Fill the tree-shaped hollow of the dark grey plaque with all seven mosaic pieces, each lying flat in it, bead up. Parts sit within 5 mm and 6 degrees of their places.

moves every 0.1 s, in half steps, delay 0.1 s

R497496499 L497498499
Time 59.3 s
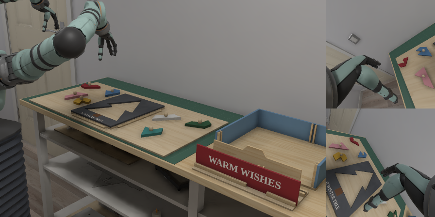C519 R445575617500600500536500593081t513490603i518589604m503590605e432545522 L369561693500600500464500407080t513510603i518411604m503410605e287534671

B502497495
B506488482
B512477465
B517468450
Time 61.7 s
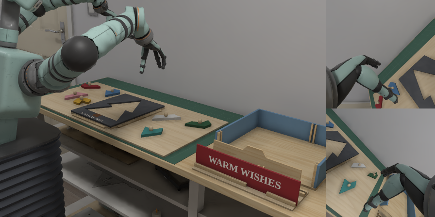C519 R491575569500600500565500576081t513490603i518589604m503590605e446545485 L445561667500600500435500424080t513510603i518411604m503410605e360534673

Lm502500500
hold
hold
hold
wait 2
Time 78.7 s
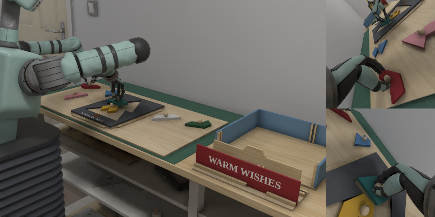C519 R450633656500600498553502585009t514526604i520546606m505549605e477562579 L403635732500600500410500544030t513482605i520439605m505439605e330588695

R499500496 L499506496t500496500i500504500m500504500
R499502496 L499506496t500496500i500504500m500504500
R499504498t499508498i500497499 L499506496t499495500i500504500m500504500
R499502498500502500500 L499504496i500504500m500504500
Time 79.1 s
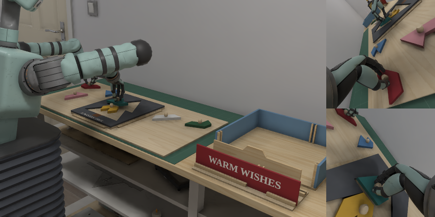C519 R450633656499600499547501588009t514526604i520546606m505549605e479563577 L403637731500600500410500544021t513478605i520444605m505443605e329589695

R501500496500506500500 Lt500495500i500504500m500504500
R501500496502506499500 Lt500495500i500504500m500504500
Lt500495500i500505500m500504500
R499500496500502500500 Lt500500499i500505500m500499500
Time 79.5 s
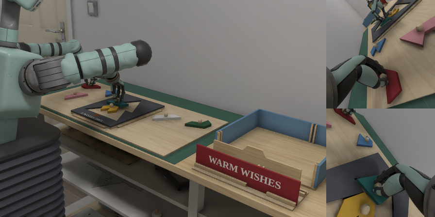C519 R450634656499600500550501587008t513526604i521546605m505549605e478564577 L403638731500600500410500544012t513473605i520449605m505448605e329589695

R499504496t500508498 Lt500497499i500501500m500501500
R499506498 L499494498t500492498i499501499m500503499
R497506499t500509498i499497499 L499490498t501491498
R495504498 L501486496i499502499
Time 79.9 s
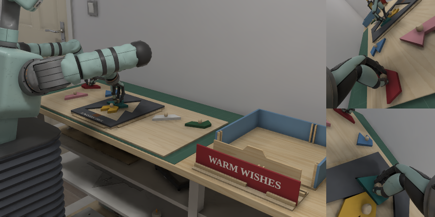C519 R450636655499600499551501586008t513526604i521546605m505549605e478564577 L403638731500600500410500544010t513472605i520450606m505448606e330589695

R497502497500498500500i499496499 L499484496t501494498m500504498
R499500498m500495498 L499486496
hold
Rt500509497
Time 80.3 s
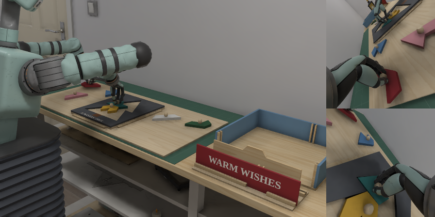C519 R449637656499600499550501587008t513527605i521546606m505549605e478565578 L403636731500600500410500544009t513471604i520450605m505448605e329588695

hold
Rt500510497
Rt500505499i499498499m500497499 L499492498t500493498i500503499
Rt500500501i500501500m500501500 L499484498
R499496498t500499500 L501470496
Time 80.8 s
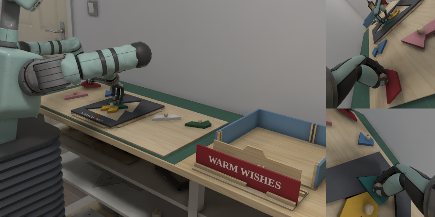C519 R449637656499600499550501587009t513526605i520545606m505549605e478565578 L403635732500600500410500544009t513471604i520450605m505448605e329588695

Rt500499500i500502500m500502500 L501452491500498500500i499503499m500504498
Rt500498500i500502500m500502500 L507452478500492500500
Rt500497500i500503500m500503500 L519466457500486500500e480480503
R499492496t500493500i500512500m500508500 L530482436500478500500
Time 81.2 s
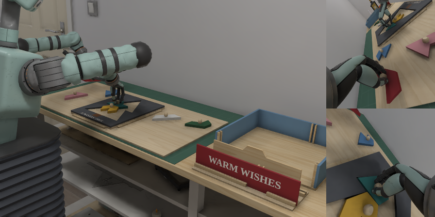C519 R450637656499600499550501587013t513524605i521548606m505552605e478565578 L405627728500600500408500540009t513471604i520450605m505448605e327584696

R499484496t500488499i500517500m500513500 L541492418500472500500t500492498i499504499m500505499
R502472495500504500500t500491500 L547496405499468498500
R512458492500508500500 L548496402499466498500m500505498
R531460480500520500500t500499500e502468482 L548496402499466498500
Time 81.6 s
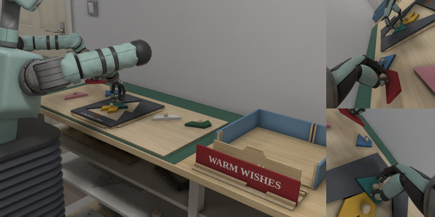C519 R450634655499600499551501586036t513515605i521563606m505563605e478563577 L413626713500600501402500522009t513471605i520450605m505448606e322581696

R557476465500536500500 L548496402499466498500
R582488451500554500500 L548496402500464500500
R601494443500566500500i499500500 L550496401500464500500
R611498437499572498500 L550498401499464498500
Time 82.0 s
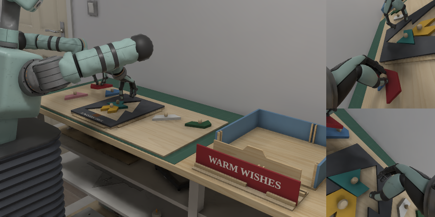C519 R464628647498600500576501565039t513514605i521565606m505565605e480557571 L425626690500600501400500492009t513471605i520451605m505448605e327576696

R612498434497574499500 L548498402499464498500
R611498435497574499500 L546496403499466498500
R611498435499572498500e502492482 L547496405499466498500
R612498434499574498500 L549496404500464500500
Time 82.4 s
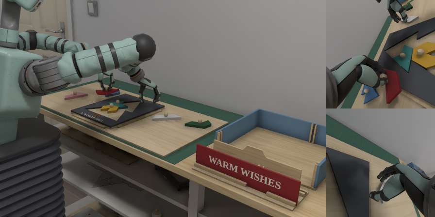C519 R489628634498600500599502515039t513513605i520565606m505565605e482556562 L436626669500600501406501467009t513471605i520451605m505449605e344575694

R612496434497574499500 L548496402500464500500
R611498435497574499500 L547498405499464498500
R611498437499574496500 L547496405499466498500
R609498438499572496500 L539496414499470498500
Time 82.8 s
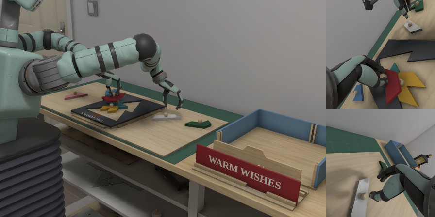C519 R514628620498600500592502461039t513513605i520565606m505565605e482555560 L447626648500600502418501443009t513471605i520451605m505448605e367572682

R606498439499570498500 L531498432499474498500
R587506447499560498500 L520506455499482498500
R565518462499544496500 L509520478499492498500
R539524478499528496500 L501526491499498498500
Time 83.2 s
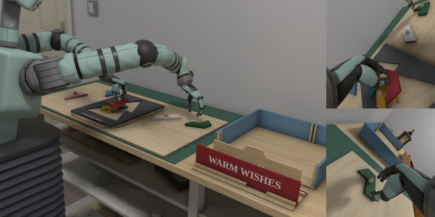C519 R536630608498600501563502423039t513513605i520565606m505565605e483561564 L454627634500600502428502430009t513471605i520451605m505449605e382569668

R516520490 L497522499
R501512496499502498500 L496512499
hold
hold
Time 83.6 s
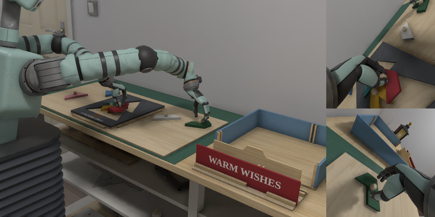C519 R539635606499600500556501417039t513513605i520565606m505565605e483566568 L454632634501600502429502430009t513471605i520451605m505449605e383573667

hold
hold
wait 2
R494494500 L495496504
hold
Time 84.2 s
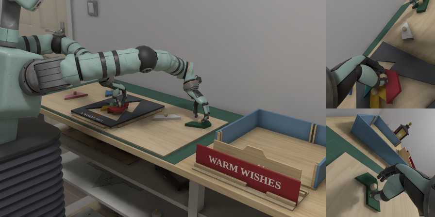C519 R539635606500600500556500417039t513513605i520565606m505565605e483566568 L454632634501600502429502430009t513471605i520451605m505449605e383573667

R494494500
hold
hold
R497496499t500502500i500498500m500498500
R498500501t500506500i500494500m500495500 L497498499498496501500
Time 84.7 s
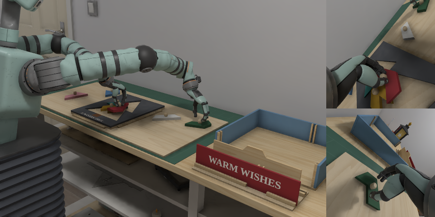C519 R539634606500600500556500417039t513513605i520565606m505565605e483566568 L454632635501600502429502430009t513471605i520451605m505449605e383573667

R498502501m500495500 L497498497496490501500
R500504500t500505500i500494500m500495500 L497500497496492501500
R500504500t500505500i500494500m500495500 L497502499
R497504499t500505500i500494500m500495500 L496502501
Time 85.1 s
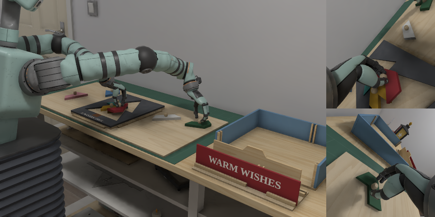C519 R539636606500600500556500417028t513519605i520559606m505560605e482567569 L454633634500600500432500427009t513471605i520451605m505449605e383573666

R497504499t499505500i500494500m500495500 L496502501
R497504499t499505500i500494500m500495500 L494502500500502500500
R496504499t500505500i500494500m500495500 L491500499500504500500
R496502499t500506500i500493500m500495500
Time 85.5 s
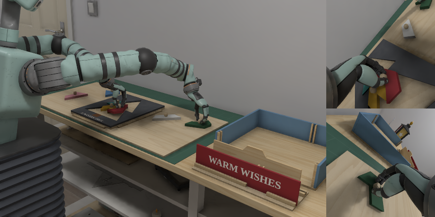C519 R540638606500600500556500417016t513524605i520552606m505554605e482569569 L454634634500600499432499427009t513471605i520451605m505449605e383574667

Rt500506500i500493500m500494500 L496498499500502500500
Rt500504499i500497499m500499499 L496500499
Rt501508497i499496498m500497498 L498502501
Rt501510496i499496497m500496497 L498502501
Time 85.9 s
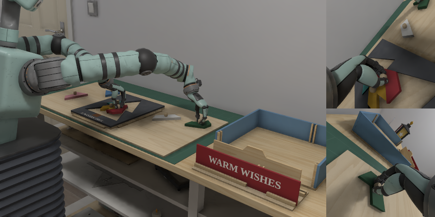C519 R540638606500600500556500417010t513527606i521547607m505550606e482569569 L453634634500600499430499428009t513471605i520451605m505449605e382574667

L497502499
R495492498 L498502501
R495486498t501508498 L497502503
R497484499 L496502501
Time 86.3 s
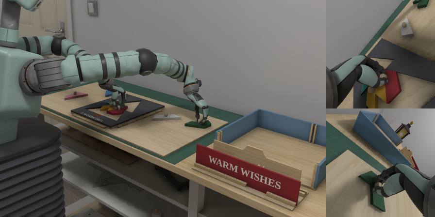C519 R540638606500600500556500417008t513528604i521547605m506551605e482569569 L453636634500600499430499428009t513471605i520451605m505449605e383575667

R497484499 L497502499500498500500
R496488499
Lt502491497i500502499
hold
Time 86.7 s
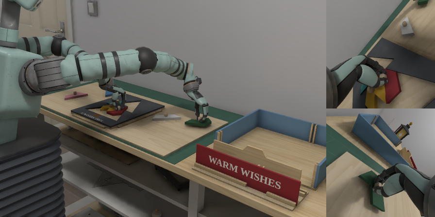C519 R540636606500600500556501417009t513528605i521547605m506551605e482568569 L453636635500600499431499428009t512471605i520451605m505449605e383575667

hold
R497486499 Lt501493498
R497476499 L498496501t500497500i500501500m500502500
R496460499 Lt500501500i500499500m500499500
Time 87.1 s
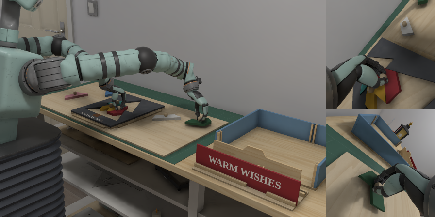C519 R540635606500600500556500417009t513528605i521547605m506551605e482567569 L453636635499600499431499428009t513471604i520450605m505448605e383575667

R491448503499494498500 Lt500501500
R480458509500478500500 Lt500501500i500498500m500498500
R470474517500462500500 L496496499t500502500i500497500m500497500
R461486527500446500500 L496488499t500505500i500495500m500495500
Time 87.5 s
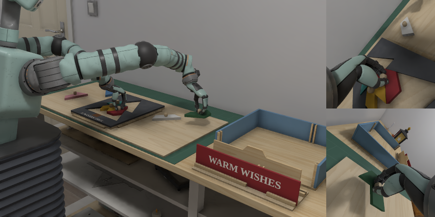C519 R538627607500600500562500422009t513528605i521547605m506551605e483562565 L453636635499600499431499428012t513473605i520449605m505447605e383575667

R452494532500434500500e505482466 L496478501t500510500i500490500m500490500
R447496536500430500500e502486465 L496464506499502498500t500512499i500488500m500489500e496476506
R447496536500428500500e504494464 L493456515499504498500m500493500e488472515
R448496538500426500500 L487466541500508500500t500505500e470488534
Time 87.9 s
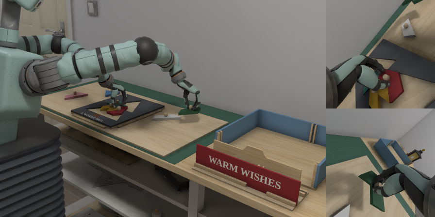C519 R529626614500600500591500459009t513528605i521547605m506551605e484557556 L453632635500600499431499428030t513482605i520440605m505438605e382572668

R448498538500426500500 L483482566500512500500
R448496538500428500500 L478492587500516500500
R448498538500428500500 L476496598500518500500
R448496538500426500500 L475498602500520500500
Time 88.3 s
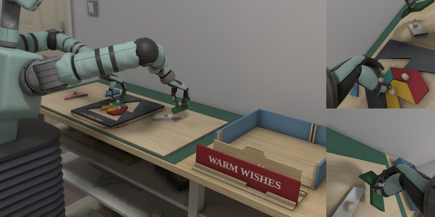C519 R518626623501600500599499514009t513528605i521547605m506551605e484557549 L450628648500600499425500434039t512487605i520435605m505435605e372571678

R449496535500426500500 L473498603500520500500
R449498535500428500500 L472498601502520499500
R449498535500428500500e501506497 L475496602502520499500
R447498536501426502500e501504502 L475498602502520499500
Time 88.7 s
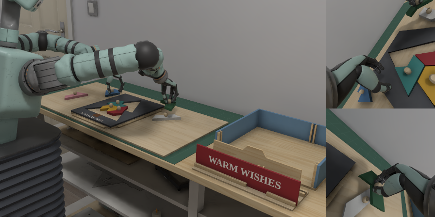C519 R506626631502600500577499564009t513528605i521547605m506551605e485559544 L445628671500600499415500447039t512487605i520435605m505435605e356575689

R448498538501426502500e501508510 L473498603500518500500
R450498537500426500500 L474498601500518500500
R450496537500428500500 L476500594502518499500
R450498537500428500500 L481512571502514499500
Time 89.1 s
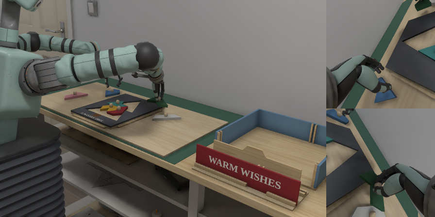C519 R495626639503600500530499595009t513528605i521547605m506551605e485559546 L440628694500600499409500459039t512487605i520435605m505435605e344577693

R450498537499426498500 L487524547502510499500
R450500537499426498500 L494524524
R450498537500426500500 L496518508500502500500
R449496535499426498500
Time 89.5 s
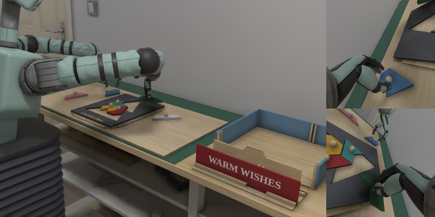C519 R484626647503600501475500597009t513528605i521547605m506551605e486566553 L437632706500600500406500467039t512487605i520435605m505435605e341581694

R447498536499426498500
R447498536499426498500
R449496535499428498500e469522592
R454496531499436496500e465518585
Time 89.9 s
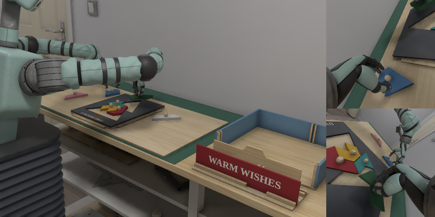C519 R473626656503600502427501568009t513528605i521547605m506551605e483575569 L437634706500600500406500467039t512487605i520435605m505435605e341582694

R461496527499446496500e462526577
R474498516499464498500e470526553
R487502505499482498500e481520530
R496514499e488524515
